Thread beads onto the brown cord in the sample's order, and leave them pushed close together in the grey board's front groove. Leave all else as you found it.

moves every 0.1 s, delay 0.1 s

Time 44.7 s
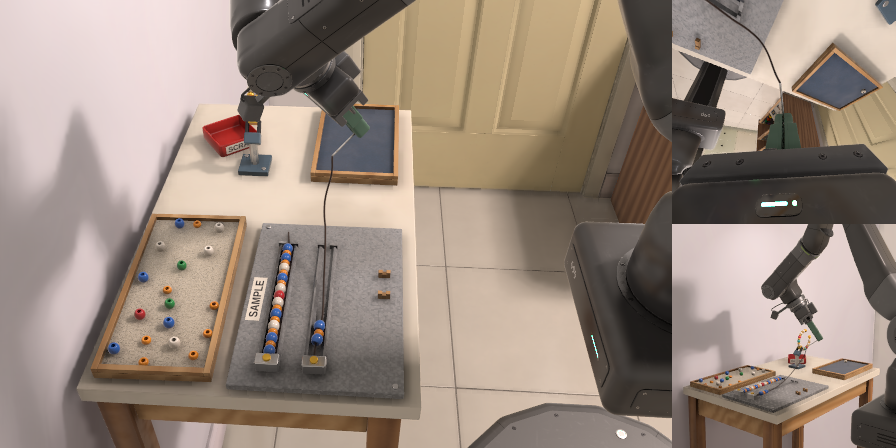C541 R510627442546584527451499587001e544513397

R507534500496522510500
R506530494498523508500
R506526491498524506500
R505524489499525505500
R504522488500525505500
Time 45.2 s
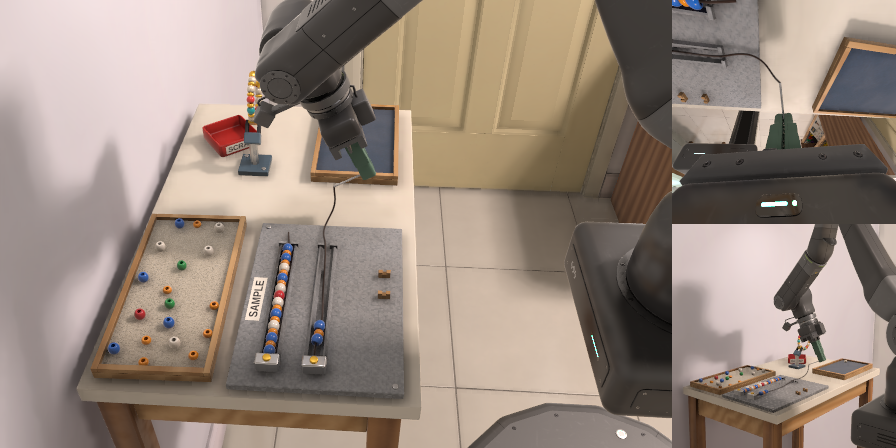C541 R513644440540592504492500600001e539518406

R504519486500524504500
R504514484500524503500
R504508482500525502500
R504504480500525501500
R504501479500525501500
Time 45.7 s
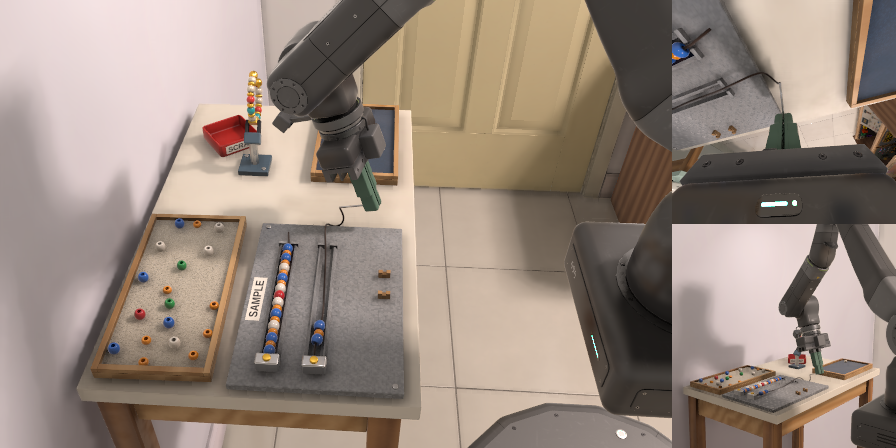C541 R514652432532594488537500593001e537521408

R504501479500525501500
R503500480500525501500
R502501480500525501500
R500501480501525501500
R499501480502525501500
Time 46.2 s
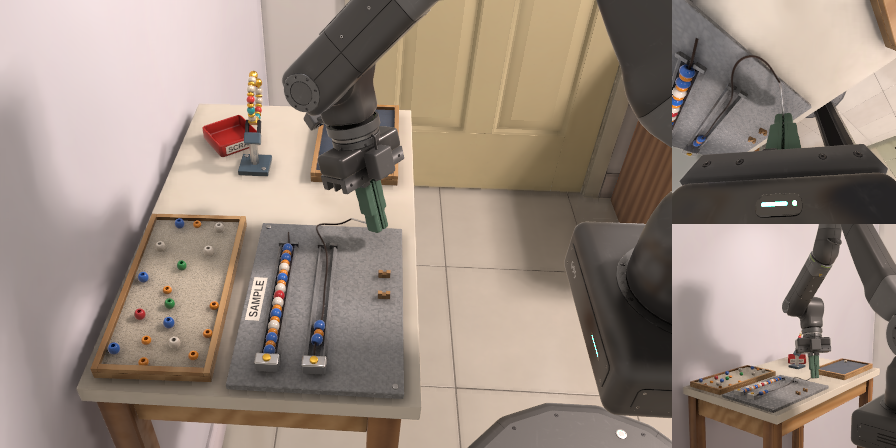C541 R515653421522594475575500566001e540518407

R497501480503525501500
R496502478503524501500
R494502477504524502500
R493502477506524502500
R492502478506524501500
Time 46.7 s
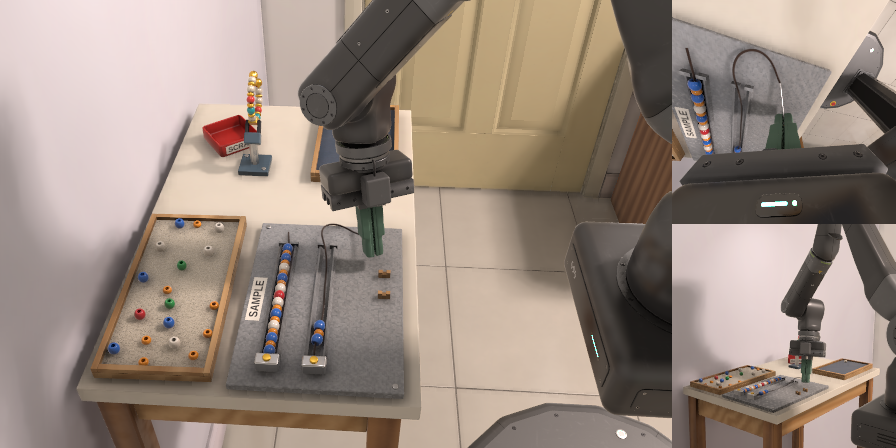C541 R513654410508596475596499526001e542515402

R492503479506524501500
R492503480507524501500
R492504482507523501500
R493506485509518500500
R494508489511513499500
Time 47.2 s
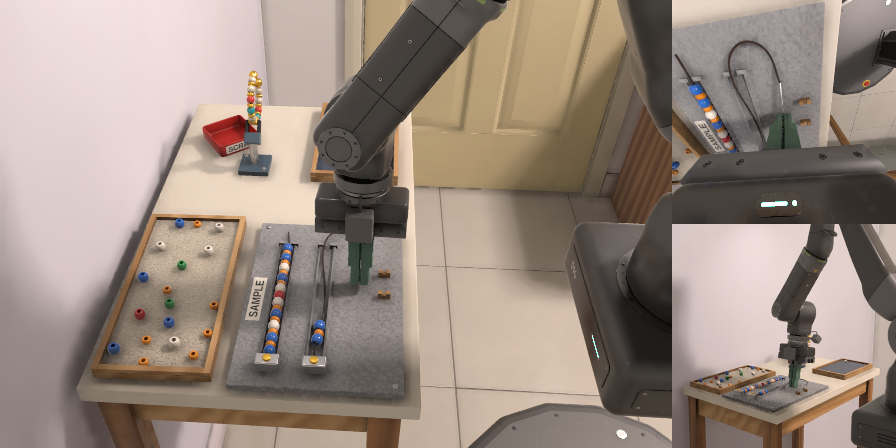C541 R508656400498599486599499484001e543513391

R495507492510509499500
R497505495508506499510
R499502498504503499508
R500500500501501500500
hold
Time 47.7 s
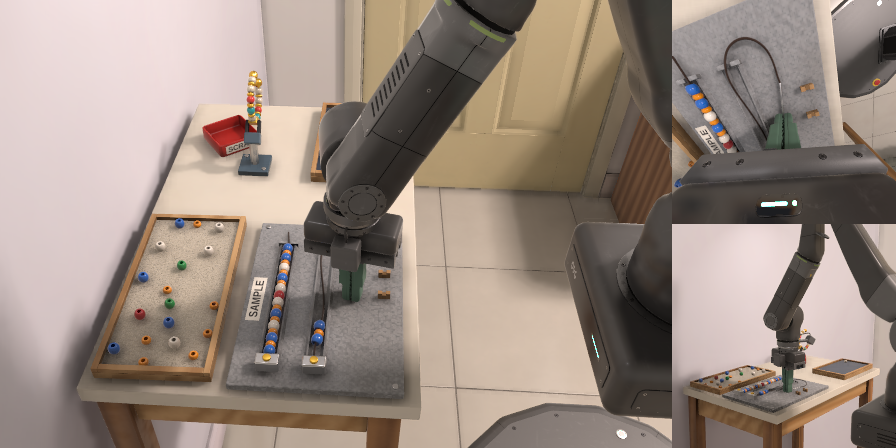C541 R506659397500600500596500472003e540516382

R501500500
hold
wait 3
R501490500
R499480500
R486476496
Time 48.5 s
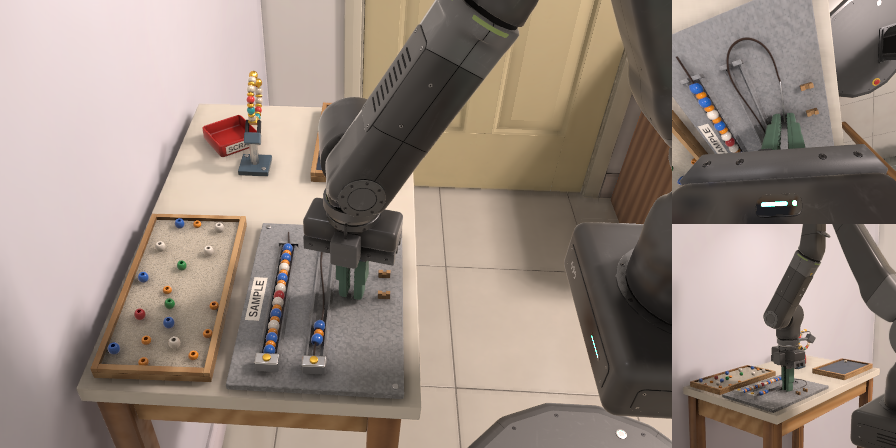C541 R505656397500600500596500472009e541515382

R471480492500499500511
R458488488
R452496487500499500500
R449499486500498500500
R449499486
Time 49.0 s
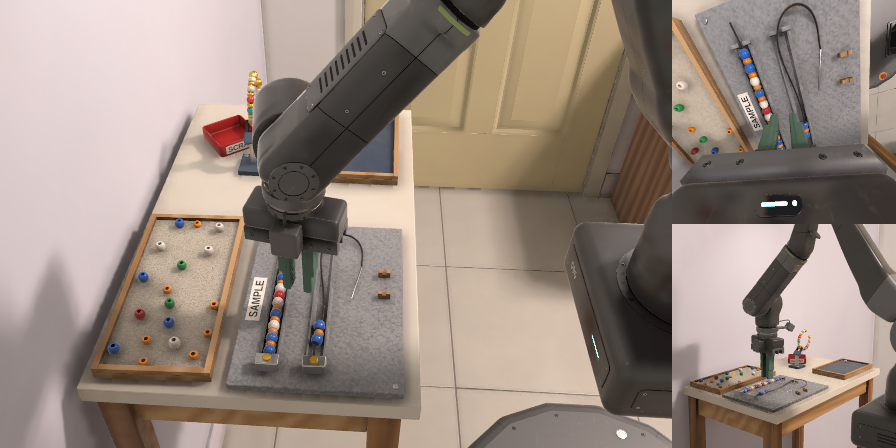C541 R486650392500600500596500473020e541515380

R449499486500499501500
R450499486500499501500
R450499486500498500500
R451500487
R460503491500499501500
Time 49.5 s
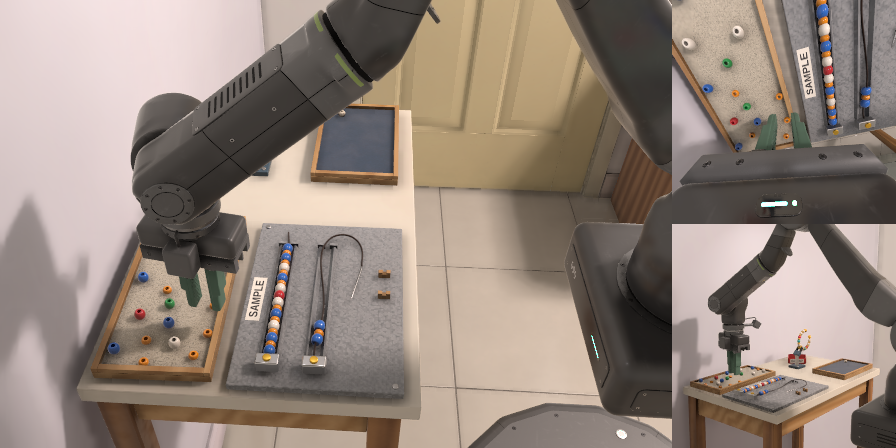C541 R459649384501600500597499476020e528527376

R472507496
R487510501
R497512505
R501507505
hold
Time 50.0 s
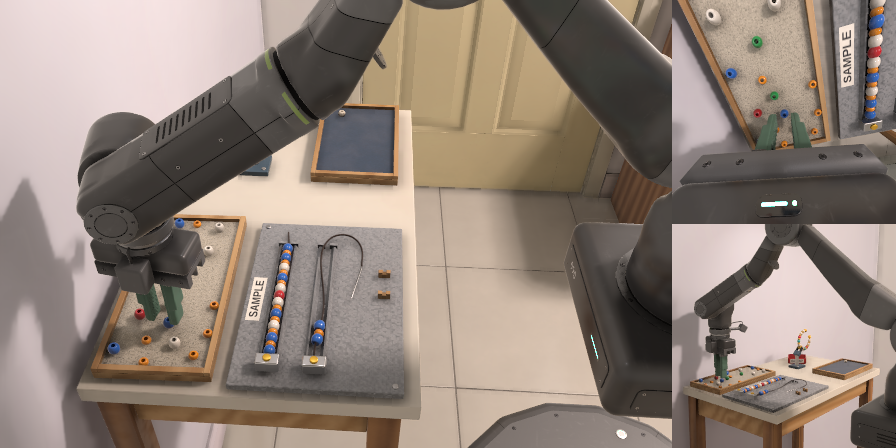C541 R448654384500600500597500477020e520536375

hold
hold
R501503500
R502506500
R502508501
R501506501
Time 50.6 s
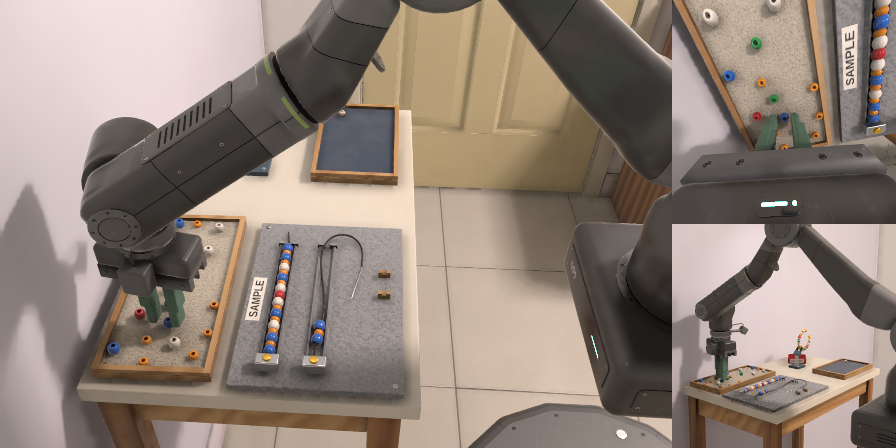C541 R448656384500600500597500477020e519538376

R501504501
hold
hold
R500499500500499500490
hold
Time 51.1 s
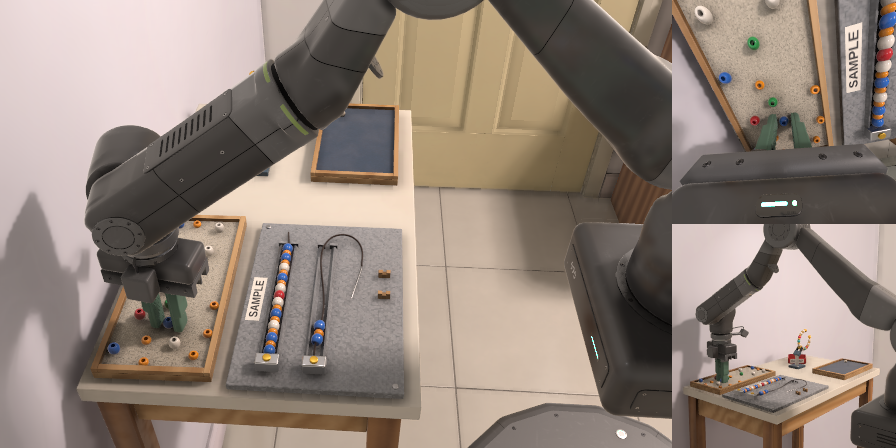C541 R449658384500600500597500477020e518539376

R501499500
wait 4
R501499500500500500496
hold
hold
R501489501
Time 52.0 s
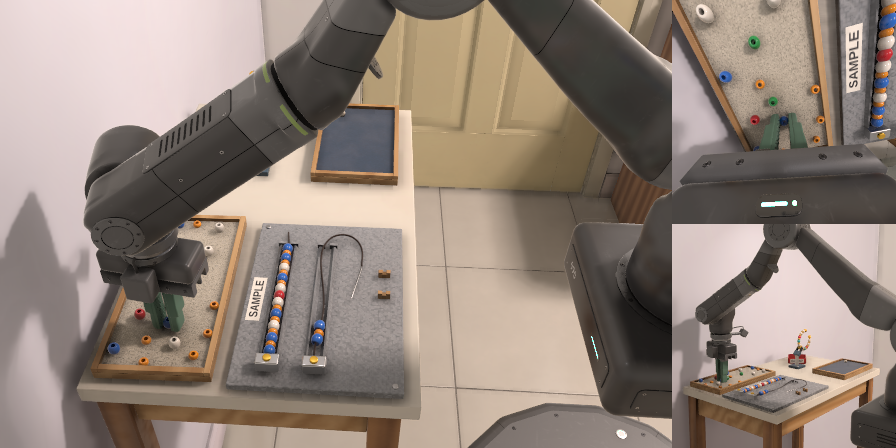C541 R449658384500600500597500478013e518539376

R505480504
R518480514
R532488525
R540494532
R542497534
